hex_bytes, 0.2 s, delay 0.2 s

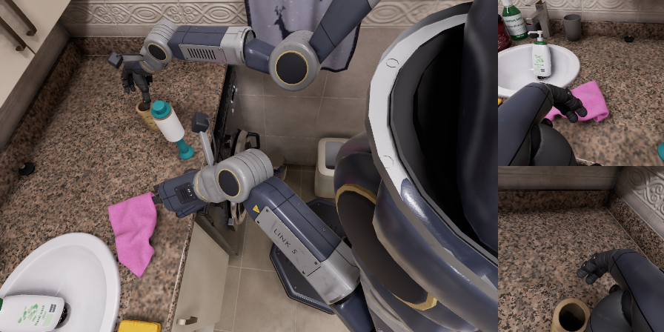R -370 576 529, -30 91 -28, -68 0 73, 77, tips 15 1 124, 24 92 125, 6 93 126, -10 40 66, -21 39 59. L -193 533 234, -22 85 48, 91 0 42, 60, tips 15 -9 124, 24 -84 126, 7 -85 126, -10 -41 66, -22 -39 59. Base. Camera 1595, -8 89 45, 100 9 0

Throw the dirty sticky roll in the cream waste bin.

7B07F18B48008008004BF7FF8418007F77C07FB7F77C67F28008008008008008007FD8038008008008005ED800800800800800800800800800800800800800800800800800800
